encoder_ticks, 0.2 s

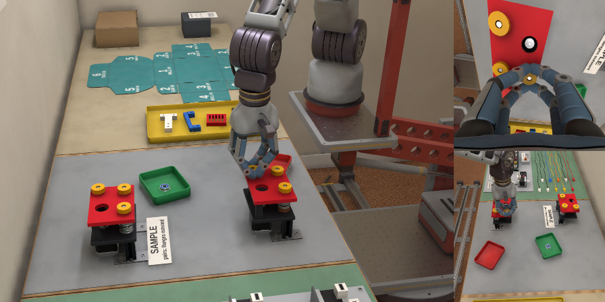R joints -54 30 98 0 53 44, 637 456 918, 0 -1 -100, 98 18 -1, 0, tips 19 -4 146, 18 6 147, -18 5 146, -18 -5 147. Torso joints 342. Camera 839 1392 1502, -14 -86 -50, -99 16 0
1433,2388,3164,2044,2648,2547,0,19,-4,146,18,6,147,-18,5,146,-18,-5,147,342

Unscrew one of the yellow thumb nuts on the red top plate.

1434,2389,3163,2045,2649,2205,0,19,12,137,18,-19,133,-18,-19,132,-18,19,132,342
